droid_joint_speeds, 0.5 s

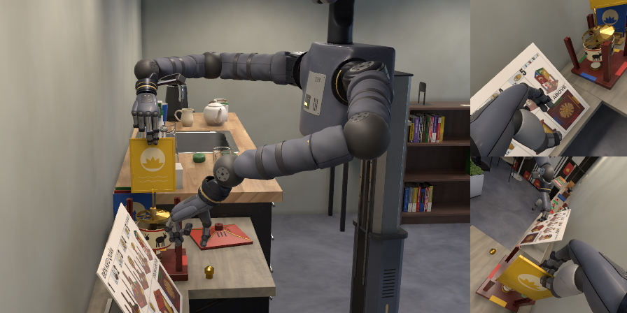R joints 89 44 -88 87 117 -61 -47, 562 -129 371, 1 6 -100, 14 99 6, 0, tips 15 39 124, 24 54 125, 7 54 125, -10 42 56, -22 42 51. L joints 67 65 -91 103 74 -34 14, 521 251 203, -7 -12 -99, -87 50 0, 44, tips 15 -17 124, 23 -76 126, 6 -77 126, -10 -40 66, -22 -39 59. Torso joints 880. Base. Camera 771 1583 735, -25 -94 -23, -97 26 1

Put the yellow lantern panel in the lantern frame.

[-0.04, 0.00, 0.01, 0.00, 0.00, 0.02, -0.03, 1.00, 0.000, 0.000, 0.000, 0.000, 0.000, 0.000, 0.000, 0.000, 0.000, 0.000, 0.000, 0.000, 0.000, 0.000, 0.000, 0.00, 0.00, 0.00, 0.00, 0.00, 0.00, 0.00, 0.55, 0.000, 0.000, 0.000, 0.000, 0.000, 0.000, 0.000, 0.000, 0.000, 0.000, 0.000, 0.000, 0.000, 0.000, 0.000, 0.000, 0.000, 0.000, 0.000]
